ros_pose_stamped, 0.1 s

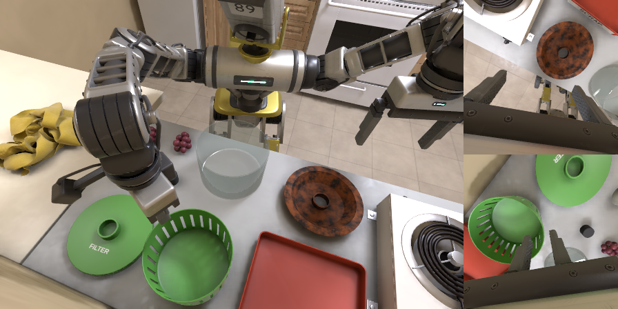R 553 -168 1021, 0 -1 -100, -71 -71 1, 30. L 409 256 1079, 0 0 -100, 0 -100 0, 110. Base. Camera 727 -36 1415, -61 -2 -79, -6 100 2
right_pose: {position: {x: 0.5527, y: -0.1685, z: 1.0211}, orientation: {x: 0.924, y: -0.383, z: 0.000, w: 0.003}}
right_gripper: {position: 0.0300}
left_pose: {position: {x: 0.4086, y: 0.2565, z: 1.0792}, orientation: {x: 1.000, y: 0.001, z: 0.000, w: 0.000}}
left_gripper: {position: 0.1100}
base: {forward: 0.0000, left: 0.0000, turn_left: 0.000}

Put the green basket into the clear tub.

right_pose: {position: {x: 0.5516, y: -0.1687, z: 1.0158}, orientation: {x: 0.924, y: -0.382, z: 0.001, w: 0.003}}
left_pose: {position: {x: 0.4086, y: 0.2565, z: 1.0791}, orientation: {x: 1.000, y: 0.001, z: 0.000, w: 0.000}}
base: {forward: -0.0003, left: 0.0000, turn_left: 0.000}
